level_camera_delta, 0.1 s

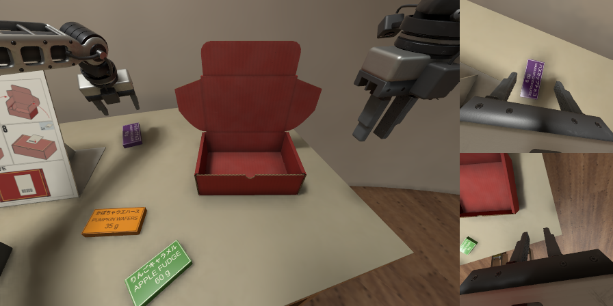R 235 174 248, 0 100 1, 99 0 17, 30. L -328 266 501, -20 88 42, 91 0 41, 76. Base. Head -10 42. Camera 378, 0 67 74, 100 0 0

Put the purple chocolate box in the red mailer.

R500500500 L498522501500500500500 B500500500
